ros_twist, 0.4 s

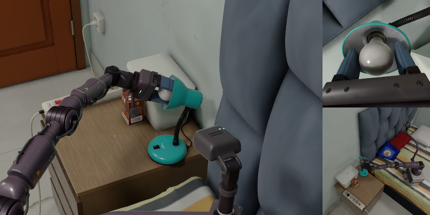R 658 -160 227, 34 -88 -33, 18 41 -89, 65. Camera -603 -583 1260, 73 26 -64, 34 -94 2

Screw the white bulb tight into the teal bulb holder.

twist: {linear: {x: 0.000, y: 0.000, z: 0.000}, angular: {x: 0.00, y: 0.01, z: 0.02}}
gripper: {position: 0.061}
